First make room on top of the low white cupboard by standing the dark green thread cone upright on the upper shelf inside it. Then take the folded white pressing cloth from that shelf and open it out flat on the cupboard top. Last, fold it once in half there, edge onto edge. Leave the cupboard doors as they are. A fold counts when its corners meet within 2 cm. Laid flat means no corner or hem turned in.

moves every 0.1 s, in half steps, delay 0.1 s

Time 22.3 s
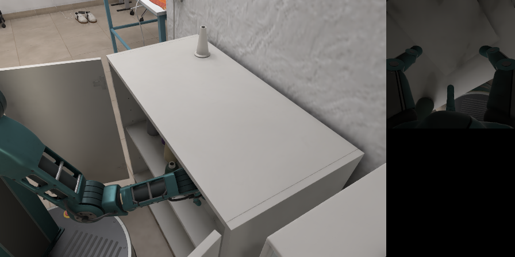C542 R524693372525597506438521424125t500430653i561535652m439535652e435655348

Re512538502
Re513538501
R500500500e512532502
Re512526502
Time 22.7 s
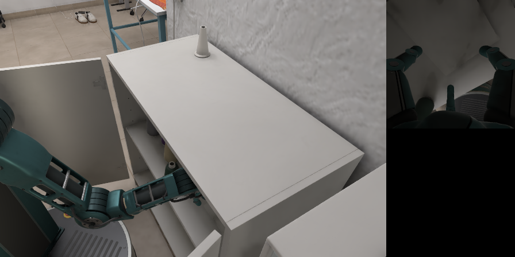C542 R524693372525597506439521424125t500430653i561535652m439535652e437663348

Re509520501
R500502500e507518501
Re505514502
hold
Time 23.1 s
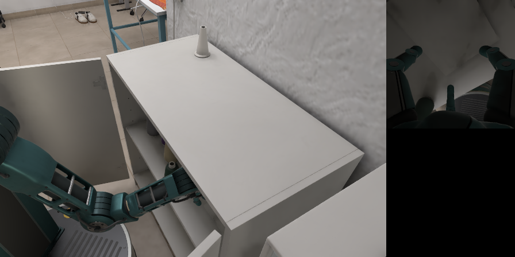C542 R524693372526597506439521424125t500430653i561535652m439535652e439668348

hold
hold
hold
R530514505497502510500
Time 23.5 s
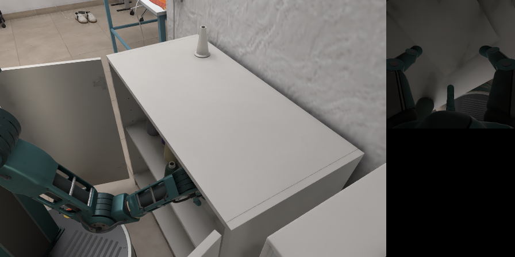C542 R524693372525597506438521424125t500430653i561535652m439535652e439669348

R559524513495502519500
R574528518494500524500
R571530517494500524500
R564524513495500519500
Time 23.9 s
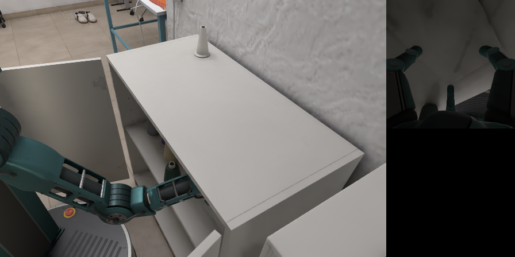C542 R535698374512599503436510424125t500430653i561535652m439535652e451661350

R556520512496500517500
R547518509497500514500
R526510507
R507504501
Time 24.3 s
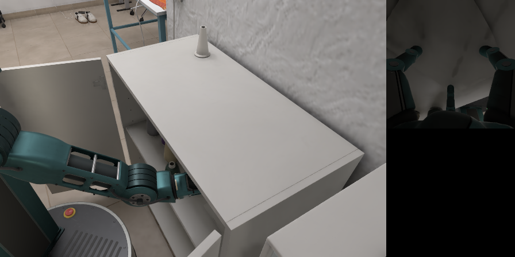C542 R546702376499600500435500424125t500430653i561535652m439535652e468644353

hold
hold
R510506504
R519508510
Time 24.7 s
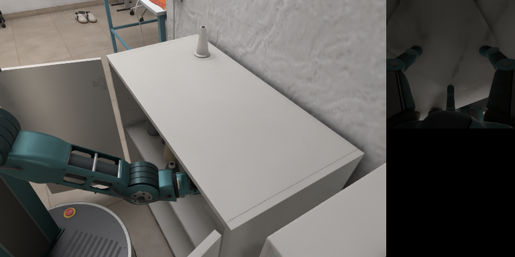C542 R546703376500600500435500424125t500430653i561535652m439535652e469642353

R516506509
hold
hold
R500500500
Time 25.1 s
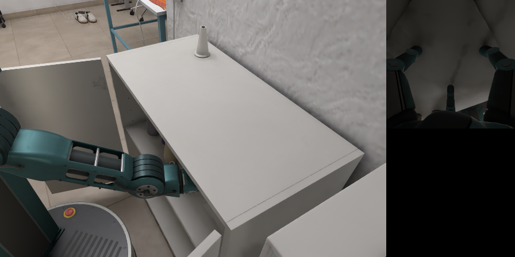C542 R549704377500600500435500424125t500430653i561535652m439535652e473636354

hold
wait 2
R500504500
R500508500
R500510500
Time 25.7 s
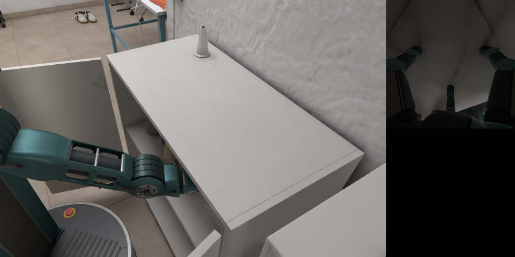C542 R549704377500600500435500424125t500430653i561535652m439535652e473636354

R500510500
R500510500
R500514500
R500500500
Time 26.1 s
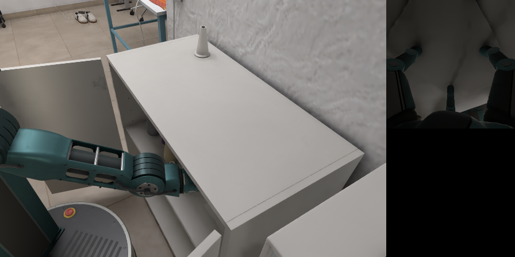C542 R549705377500600500435500424125t500430653i562536652m438536652e473635355

Rt500499499
hold
hold
hold
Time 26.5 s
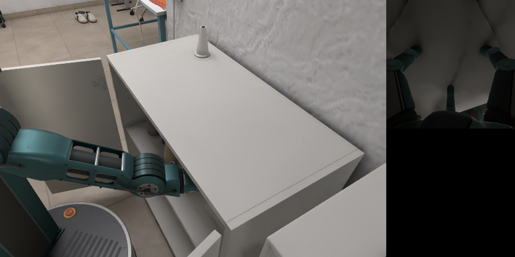C542 R549705377500600500435500424126t500429652i562536652m438536652e473635355

hold
Rt500506500i494497500m505497500
R497502499t500512500i489494500m510494500
Ri489493500m511494500
R500502500t500508500i489493500m511494500
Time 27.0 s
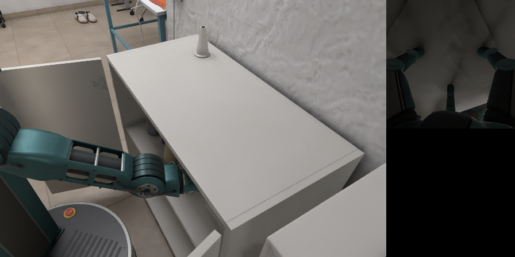C542 R549705377500600500435500424112t500437652i556532652m444532652e473636354

Rt500504500i489493500m511494500
Rt500503500i489493500m511494500
Rt500505501i489494501m511494501
Rt500507501i489494501m511494501
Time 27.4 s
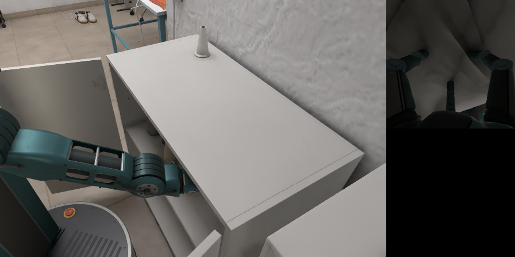C542 R549705377500600500435500424088t500444652i543525652m456525652e473635354

Rt500509500i490494500m510494500
Rt500509500i490494500m511494500
Rt500512500i489494500m511494500
Rt500512500i490494500m511494500
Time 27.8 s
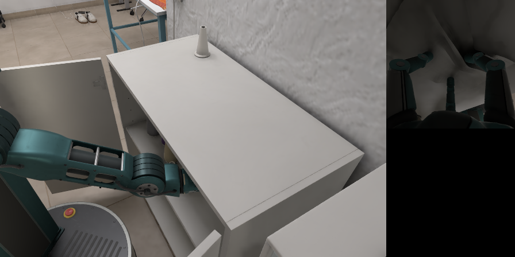C542 R549705377500600500435500424067t500453653i534520652m466520653e473635354

Rt500512500i490494500m511494500
Rt500513500i490494500m511494500
Rt500512500i491495500m509495500
Rt500513500i496498500m505497500
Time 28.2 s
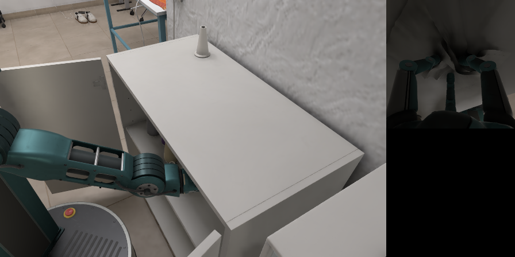C542 R549705377500600500435500424039t500469653i523513652m478513653e473635354

Rt500506500i496498500m503498500
Rt500506500
Rt500510496i487492494m514492494
Rt500519491i476486486m525486486
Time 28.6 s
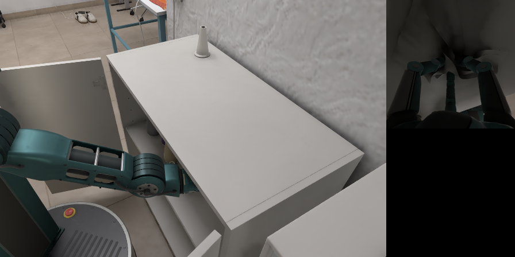C542 R549705377500600500435500424026t500478653i518511652m482511653e473636354

Rt500518491i477486486m524486485
Rt500508496i489494494m511494494
Rt500502500i494497498m506496498
Rt500499501i497498500m503498499
Rt500498501i499499500m501499500
Rt500498501i500500501m501500500
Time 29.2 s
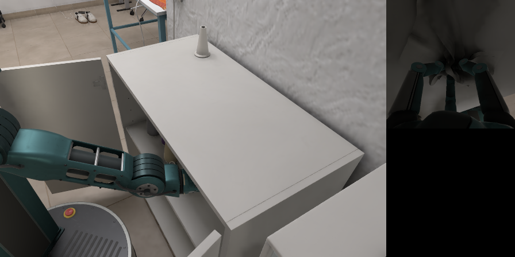C542 R549705377500600500435500424007t500486650i510506650m491505650e473636354

Rt500498501i501500501m500500501
Rt500498501i502501501m499501501
Rt500498501
Rt500498501i502501501m498501501
hold
hold
hold
Ri501501501m499501501
Rt500498501
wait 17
Rt500502500i498499499m502499499
Rt500503499i497498498m503498498
hold
hold
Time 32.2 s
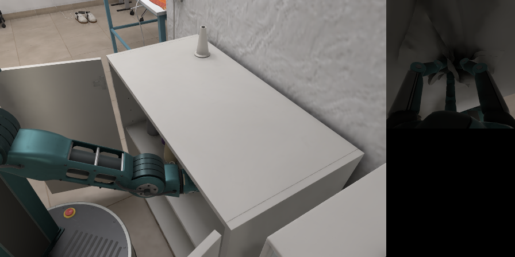C542 R549705377500600500435500424011t500484651i511506651m489506651e473636354

hold
Ri498499500
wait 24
R493488499501500493500
R485474495503500486500
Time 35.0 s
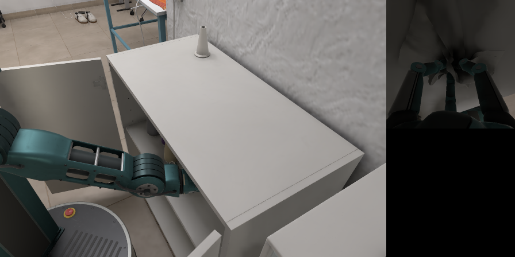C542 R549705377500600500435500424010t500485651i510506651m490506651e473636354

R478468494504500483500m502499500
R481464495504500483500
R474462489508502482500t500501500
R466458479515508479500
